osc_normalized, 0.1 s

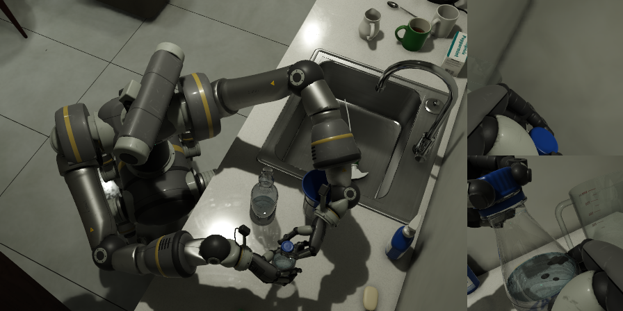R 723 264 1012, -17 87 -47, 98 19 0, 46, tips 12 11 105, 17 74 108, 4 65 105, -10 69 102, -23 75 92. L 720 240 1120, -16 -95 -28, -99 16 0, 9, tips 13 -25 103, 14 -51 104, 5 -41 55, -8 -34 48, -18 -35 43. Camera 1069 -4 2229, -49 16 -86, 32 95 0

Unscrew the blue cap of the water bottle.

[0.004, -0.001, 0.001, -0.004, -0.012, -0.067, 0.24, 0.000, 0.000, 0.000, 0.000, 0.000, 0.000, 0.000, 0.000, 0.000, 0.000, 0.000, 0.000, 0.000, 0.000, 0.000, 0.000, 0.000, 0.000, 0.012, 0.000, 0.077, 1.00, 0.000, 0.000, 0.000, 0.000, 0.000, 0.000, 0.000, 0.000, 0.000, 0.000, 0.000, 0.000, 0.000, 0.000, 0.000]
